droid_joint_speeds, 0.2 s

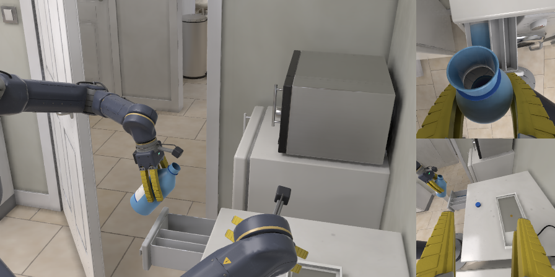R joints 61 53 -43 86 -95 86 -52, 676 -305 272, 27 76 -59, 82 -50 -28, 110. L joints 58 50 -68 125 -153 109 10, 509 232 81, 21 -8 -97, -39 -92 -1, 75. Camera 419 -1069 885, 16 89 -43, 98 -17 1

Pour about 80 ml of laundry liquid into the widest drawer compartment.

[0.00, 0.00, 0.00, 0.00, 0.00, 0.00, 0.00, 0.00, -0.03, -0.09, 0.17, 0.05, -0.17, -0.39, 0.02, 0.41]
